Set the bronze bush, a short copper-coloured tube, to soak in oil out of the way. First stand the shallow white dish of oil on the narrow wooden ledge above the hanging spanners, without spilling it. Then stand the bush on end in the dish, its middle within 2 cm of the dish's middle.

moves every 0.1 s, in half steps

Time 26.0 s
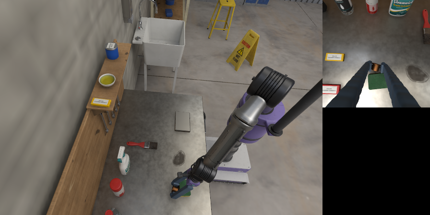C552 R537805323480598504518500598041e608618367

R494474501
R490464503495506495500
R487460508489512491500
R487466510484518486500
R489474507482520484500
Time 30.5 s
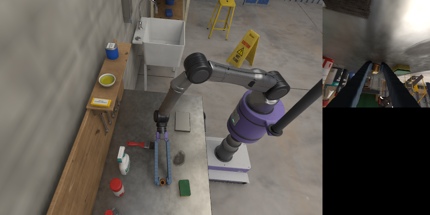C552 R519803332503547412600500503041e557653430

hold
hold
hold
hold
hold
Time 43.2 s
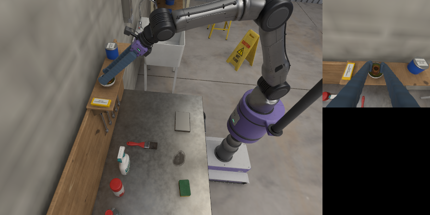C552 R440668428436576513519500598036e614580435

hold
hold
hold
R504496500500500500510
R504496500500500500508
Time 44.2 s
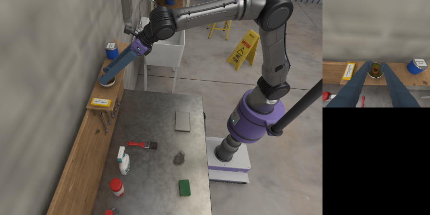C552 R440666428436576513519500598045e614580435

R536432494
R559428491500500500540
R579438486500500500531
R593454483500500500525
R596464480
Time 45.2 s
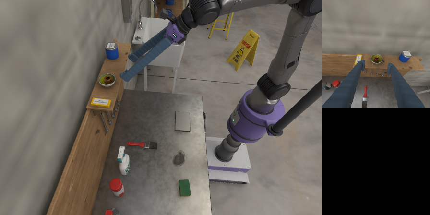C552 R472647422435575513519500598110e645565437

hold
hold
hold
hold
R504498500
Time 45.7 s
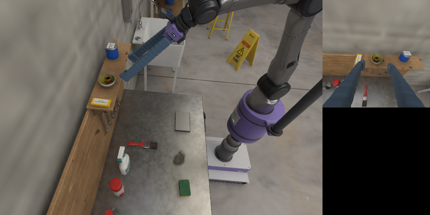C552 R472647422436576512519500598110e644566437

hold
hold
hold
hold
hold
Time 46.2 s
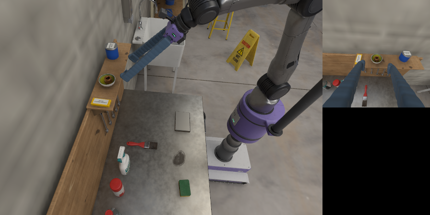C552 R472647422436576512519500598110e644565437

R502496500
hold
hold
hold
hold
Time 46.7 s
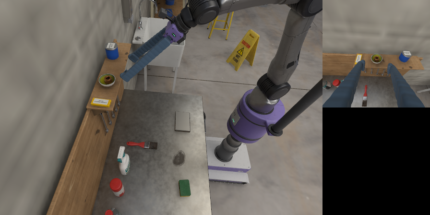C552 R472647422436576512519500598110e644565437

hold
hold
hold
hold
hold
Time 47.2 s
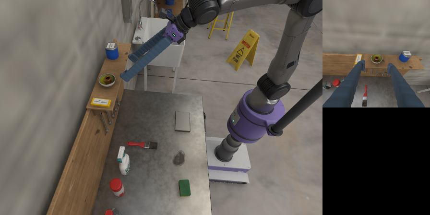C552 R472647422436576512519500598110e644565437

done
